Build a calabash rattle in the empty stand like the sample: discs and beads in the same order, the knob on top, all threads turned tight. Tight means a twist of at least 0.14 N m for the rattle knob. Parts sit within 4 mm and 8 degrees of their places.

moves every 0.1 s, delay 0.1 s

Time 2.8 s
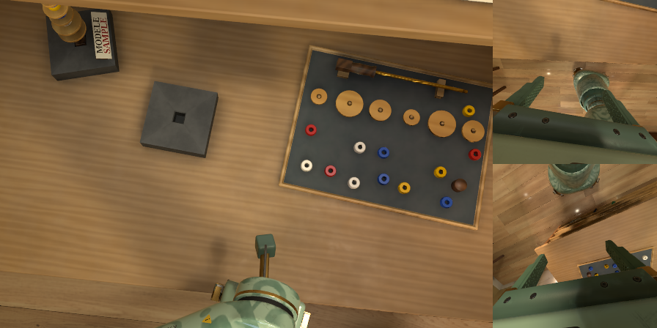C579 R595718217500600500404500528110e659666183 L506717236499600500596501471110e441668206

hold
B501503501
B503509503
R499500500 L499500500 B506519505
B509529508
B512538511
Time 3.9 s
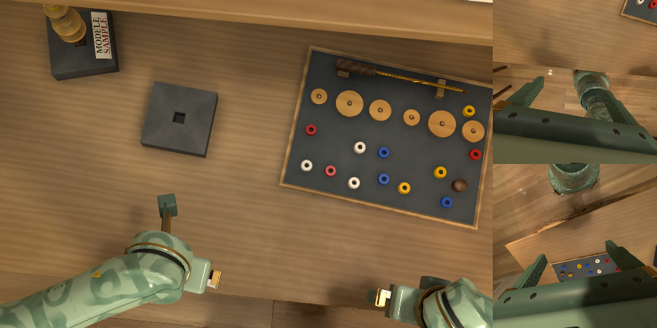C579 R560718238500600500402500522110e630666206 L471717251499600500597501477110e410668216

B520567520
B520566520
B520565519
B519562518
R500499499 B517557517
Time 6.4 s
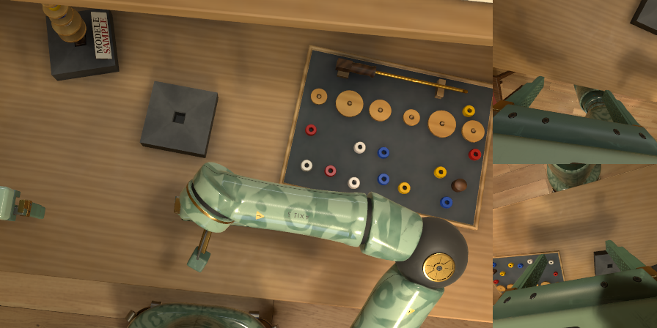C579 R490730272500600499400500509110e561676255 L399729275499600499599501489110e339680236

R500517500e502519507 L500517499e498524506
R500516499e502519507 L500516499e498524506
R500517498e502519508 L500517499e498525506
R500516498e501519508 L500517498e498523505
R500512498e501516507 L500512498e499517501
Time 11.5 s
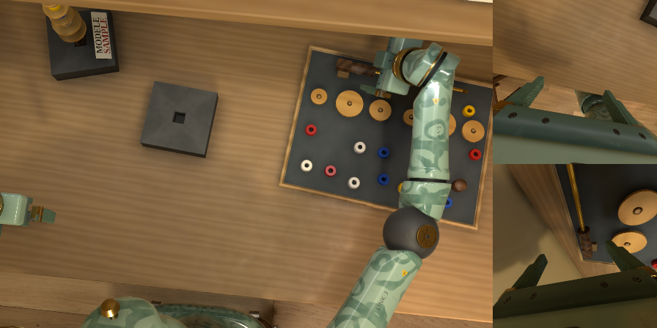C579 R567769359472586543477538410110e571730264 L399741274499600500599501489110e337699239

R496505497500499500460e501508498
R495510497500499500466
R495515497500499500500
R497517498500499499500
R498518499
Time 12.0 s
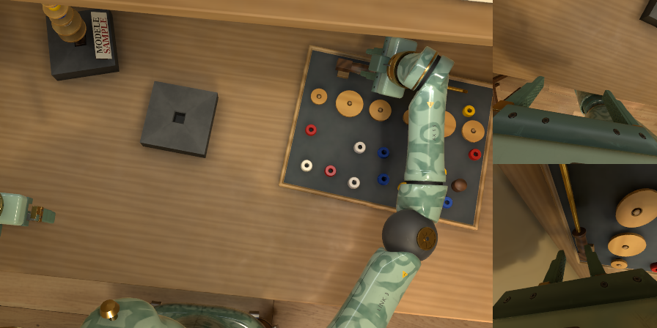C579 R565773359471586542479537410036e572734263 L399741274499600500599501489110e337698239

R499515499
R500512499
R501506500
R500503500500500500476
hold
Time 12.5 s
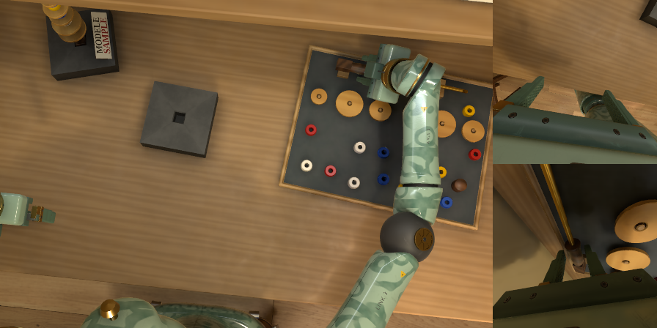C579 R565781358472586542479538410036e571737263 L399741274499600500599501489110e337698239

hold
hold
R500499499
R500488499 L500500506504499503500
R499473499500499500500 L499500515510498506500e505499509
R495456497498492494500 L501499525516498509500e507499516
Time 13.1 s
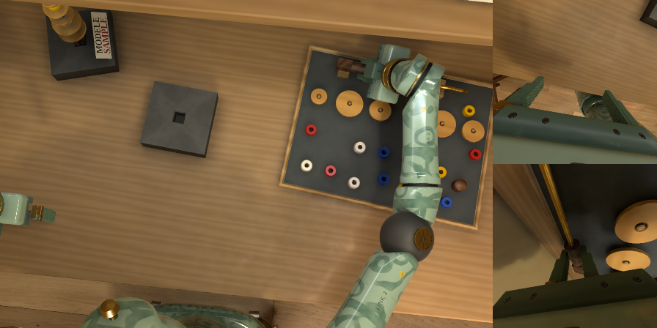C579 R564780358472586542479537410023e571737263 L399741275498600502599502490110e338698239

R490447494495483487500 L503499533520499511500e511498522
R483448492495476481500 L507497539523500511500e514496525
R477459489497474478500 L512494541525501509500e516496525
R473471487500473477500 L519491538526502506500
R471481486502472477500 L524489534525504503500
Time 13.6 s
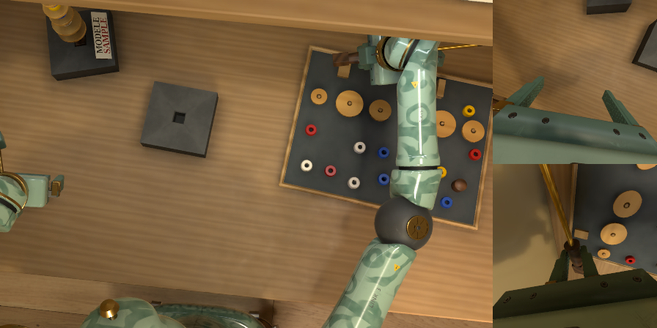C579 R558757355483594530517533407023e565720268 L403740293481591536597522496110e344696250

R470488486504472478500 L525489527521505501500
R470492487506472479500 L522490520517504499500
R471496488510472481500 L514493511511503499500
R472497488513471483500 L506496503
R472498488514470485500
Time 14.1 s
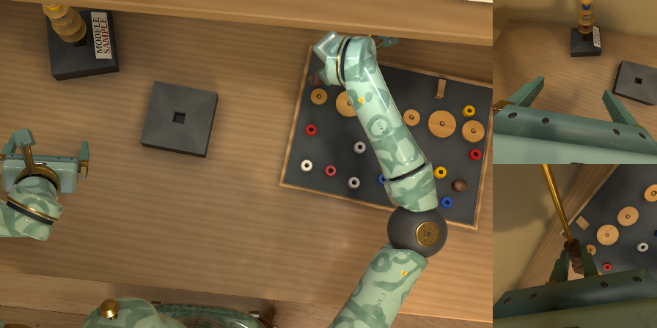C579 R541751348506592540575522438023e572716263 L414735306483573566597525497110e351694258

R472498488514471486500 L500499499
R473498488515471489500
R473498489517470493500
R473498489517469495500
R473499489517469496500
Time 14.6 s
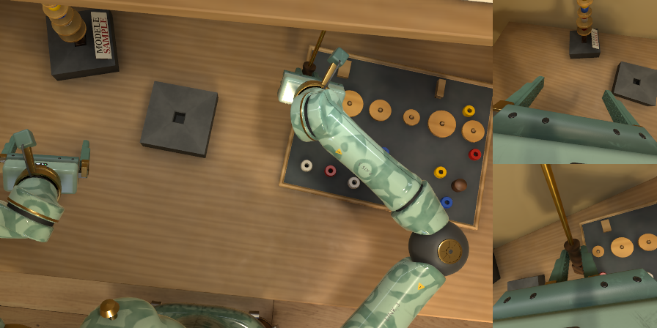C579 R528750343498577564598514486023e580720257 L414735306483573566597525497110e351694258

R472498489517469498500
R472498489517468501500
R472498488515467503500
R472498488514467504500
R471498488512467505500
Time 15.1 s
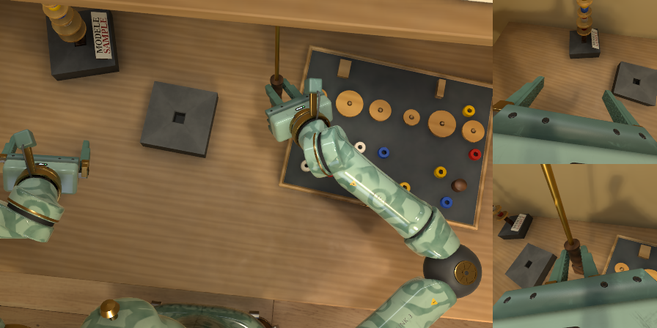C579 R513750337459556572589506546023e588730248 L414735305483573566597525497110e351694258

R471498488510466506500
R470498488508466506500
R468498487507465506500
R465498485504464505500
R463497483501464503500
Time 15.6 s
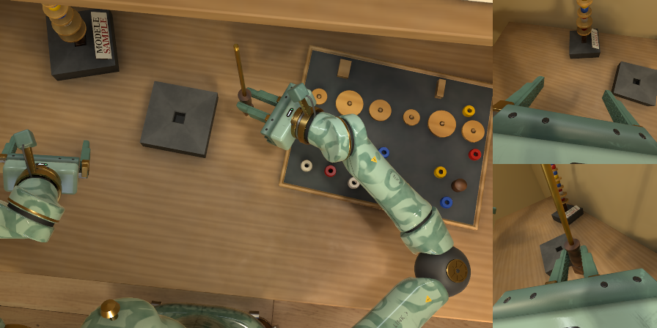C579 R497749330418540541545500589023e585739250 L414735305483573566597525497110e351694258

R457497481500464501500
R451497478500466501500
R450506477501475500500
R454517479501486500500
R470521486
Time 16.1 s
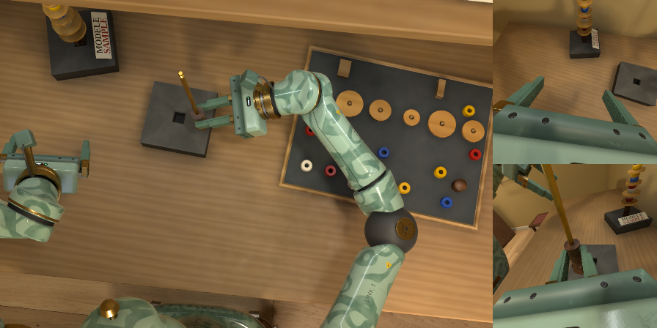C579 R474750320408537487486500599023e564741267 L414735306483573566597525497110e351694258

R486520493500499500500
R497513498
hold
hold
R501499499500500500500
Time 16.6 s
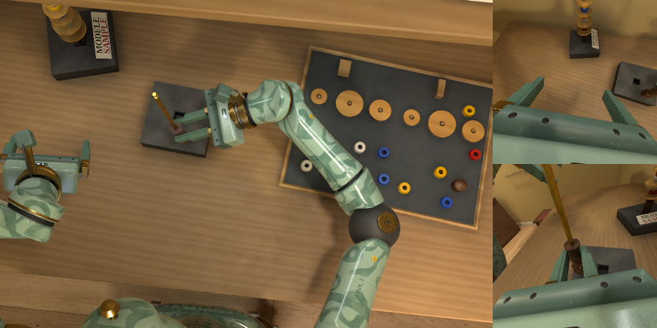C579 R465758317409537483482500598023e559745268 L414735306483573566597525497110e351694258

hold
hold
hold
R500498499 L499499499
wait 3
R499500508500499501500
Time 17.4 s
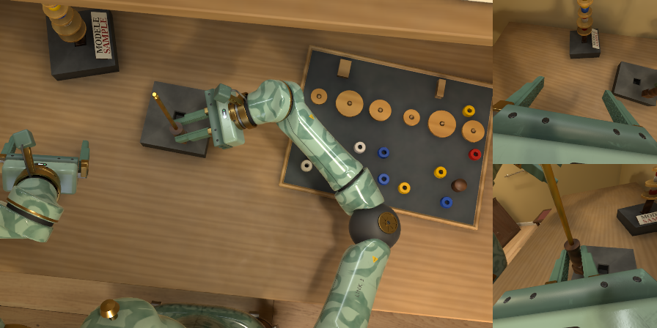C579 R465758316409537483482500598023e559745268 L414735305483573566597525497110e351694258

R497501516500498502500
R495503523500498502500
R495504525500498502500
R496504521500498502500
R497504514
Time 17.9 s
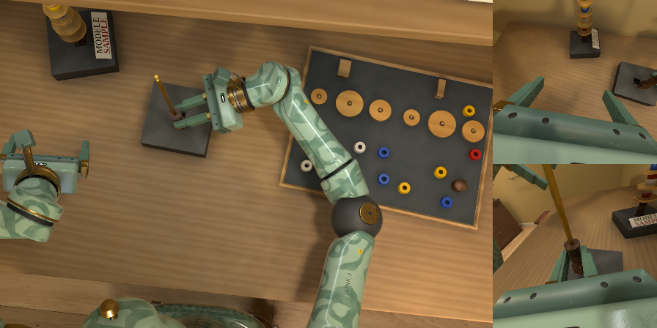C579 R464759325408534480478500598023e549744273 L414735306483573566597525497110e351694258

R498505507
R499504502
R500506500
R500508499
R500510499
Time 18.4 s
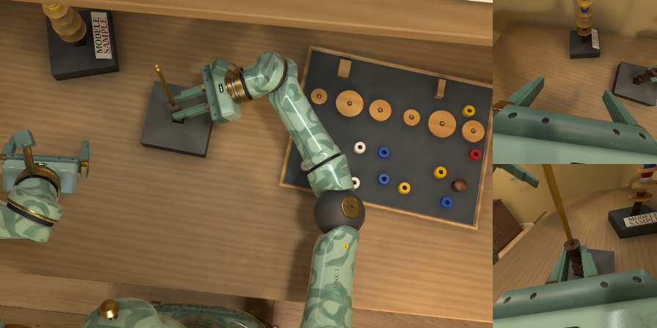C579 R463762330408534479477500597023e543743275 L414735305483573566597525497110e351694258

R500512499
R500512499
R501510499
R501507500
R500504500
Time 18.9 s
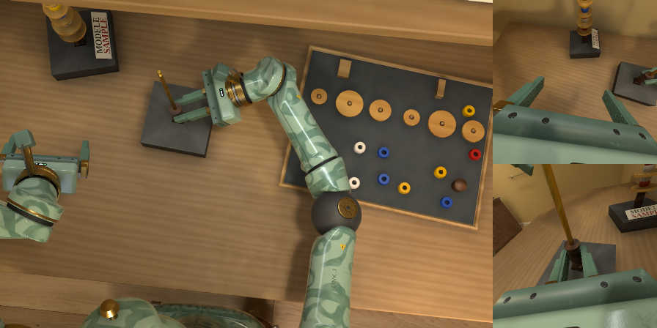C579 R463768329408533479477499597023e542746274 L414735306483573566597525497110e351694258

hold
hold
R500501499500500500517
hold
hold
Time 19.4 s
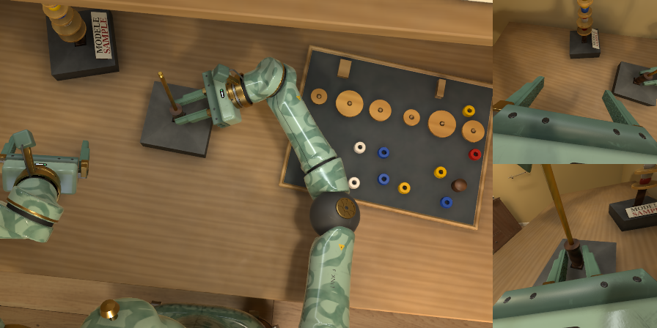C579 R463770329408533479477500597040e541746274 L414735305483573566597525497110e351694258

hold
R502498500
R513496503
R528493506501500500531
R546491509500502499500
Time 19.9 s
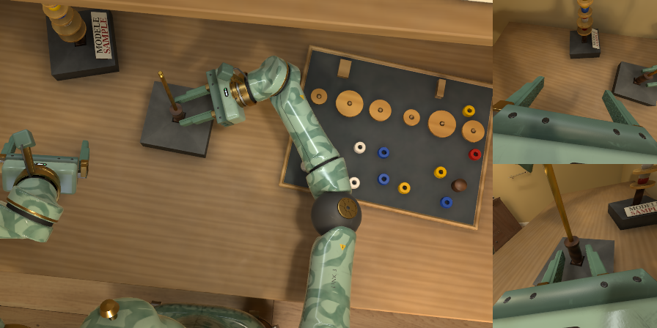C579 R467769330408533479477500597040e542746274 L414735306483573566597525497110e351694258

R560491510500504496500
R567494509500508492500
R569498506500512490500
R569501504499515488500
R569502504499516486500
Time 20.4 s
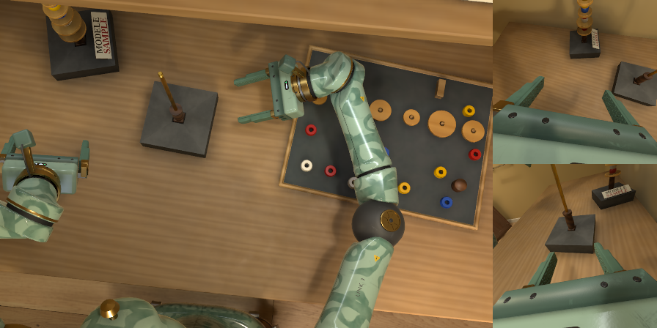C579 R500767335411544492492501600071e560741269 L414735306483573566597525497110e351694258

R568502505499516485500
R568503505499516485500
R569503505500515486500
R568504505500513488500
R561511504500510492500
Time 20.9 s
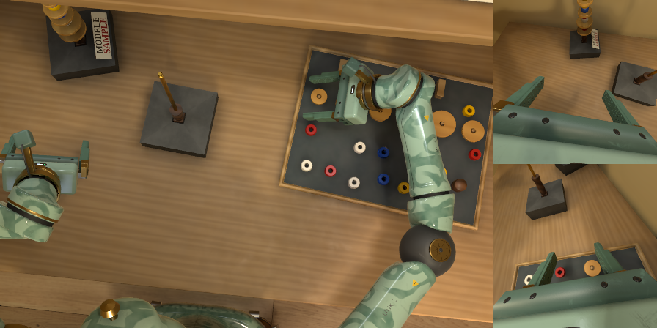C579 R536768338426566515521501598071e579734257 L414735305483573566597525497110e351694258

R550518503500506495500
R531521502
R513519501
R502511500500500499500
hold
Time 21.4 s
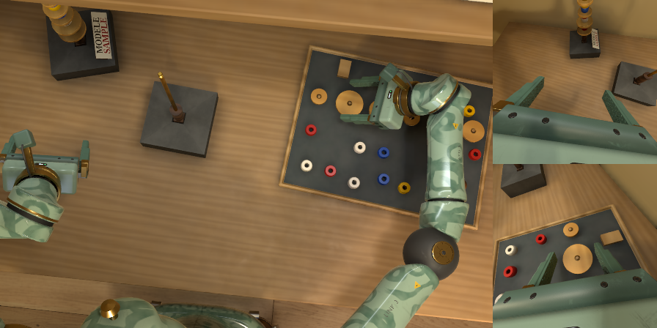C579 R555778339432570520529500596071e580735256 L414735306483573566597525497110e351694258

hold
hold
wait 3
R499499500
hold
hold
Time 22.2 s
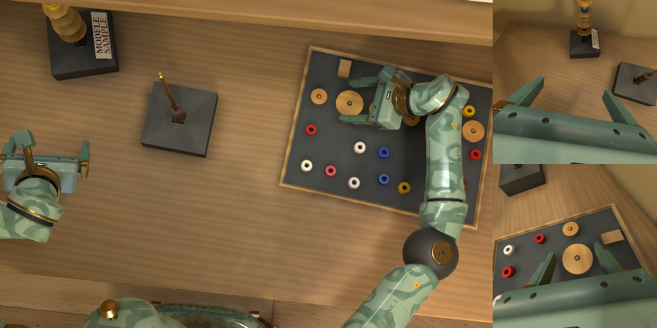C579 R554778339432571520529500596071e580735256 L414735305483573566597525497110e351694258

hold
R501504499
R502508499499501500500
R501509500
R500507500
R500505500
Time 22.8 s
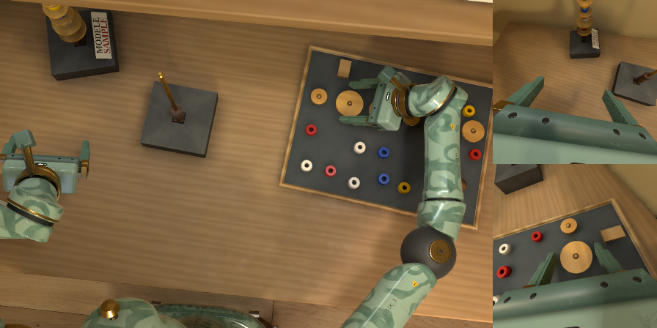C579 R555781339432571520529501596071e580736256 L414735305483573566597525497110e351694258

R500502499500500500481
R500501499
hold
hold
R500497500500500500491
R500486499
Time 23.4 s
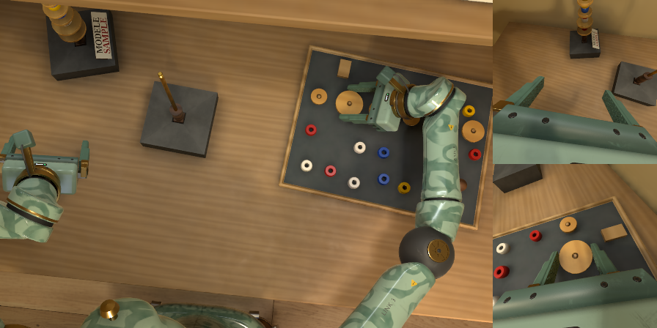C579 R555782339432571520529501596059e579737257 L414735305483573566597525497110e351694258

R497471499
R483456497
R467449494
R455450492e508480493
R447454491
